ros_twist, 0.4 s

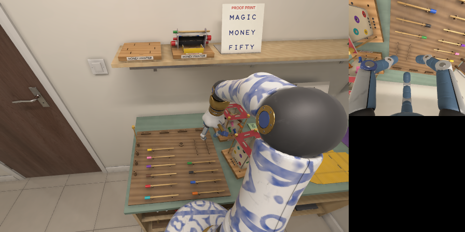R 476 -26 1022, 7 2 -100, 27 96 4, 45, tips 0 -30 146, 26 15 146, -26 15 147. Base. Head -2 43. Camera 23 148 1564, 73 -2 -68, -3 -100 0

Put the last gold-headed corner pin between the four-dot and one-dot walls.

twist: {linear: {x: 0.066, y: 0.278, z: -0.005}, angular: {x: 0.01, y: -0.01, z: 0.28}}
gripper: {position: 0.045}
thumb: {thumb_x: 0.000, thumb_y: 0.000, thumb_z: 0.000}
index: {index_x: 0.000, index_y: 0.000, index_z: 0.000}
middle: {middle_x: 0.000, middle_y: 0.000, middle_z: 0.000}
cmd_vel: {linear: {x: 0.000, y: 0.000}, angular: {z: 0.000}}
head: {pan: 0.00, tilt: 0.00}
